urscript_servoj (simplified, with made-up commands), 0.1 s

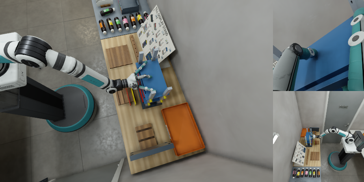R joints 21 70 77 -23 -59 -166, 873 -220 251, 100 -2 0, 0 2 -100, 15, tips 0 -17 143, 100 -32 140, 8 12 144, -9 12 144, -100 -32 140. Torso joints 838. Base. Camera 677 -518 1026, 11 29 -95, 96 -26 3
servoj([0.3665, 1.2226, 1.3357, -0.4076, -1.0275, -2.9058])
rq_move(231)
set_thumb([0.000, -0.017, 0.143])
set_index([0.100, -0.032, 0.140])
set_middle([0.008, 0.012, 0.144])
set_ring([-0.009, 0.012, 0.144])
set_little([-0.100, -0.032, 0.140])
set_torso([0.838])
set_base([0.000, 0.000, 0.0000])

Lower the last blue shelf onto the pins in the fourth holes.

servoj([0.3821, 1.2291, 1.3201, -0.4558, -1.0342, -2.8835])
rq_move(232)
set_thumb([0.000, -0.016, 0.143])
set_ring([-0.009, 0.013, 0.144])
set_base([0.000, 0.000, 0.0001])
